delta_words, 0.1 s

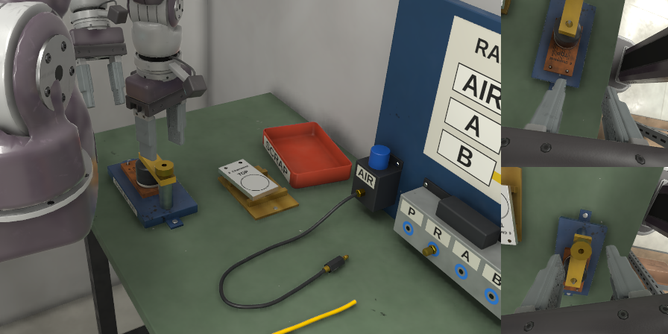R -122 498 815, 0 100 -1, -60 -1 -80, 52. L -243 497 957, 18 86 -47, -83 -13 -55, 45. Base. Camera 1424, 2 55 83, 100 -3 0

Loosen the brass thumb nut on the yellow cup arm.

R right 1 down 1 near 1 cw 28 L right 34 near 5 tipnear 2 cw 1 tipright 8 B500500500
